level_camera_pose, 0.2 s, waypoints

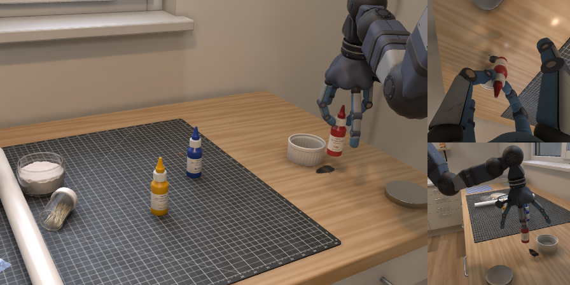R 298 397 1009, -1 99 12, -99 1 -11, 18, tips 0 -18 146, 90 0 145, 0 16 146, -90 0 145. Base. Camera 1398, 3 42 91, 100 -6 0
R574599502499599512401501489018t500500500i500500500m500500500r500500500 B500500500

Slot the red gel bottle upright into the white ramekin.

R574599502499599513401501489004t500512494m500482491 B517496500
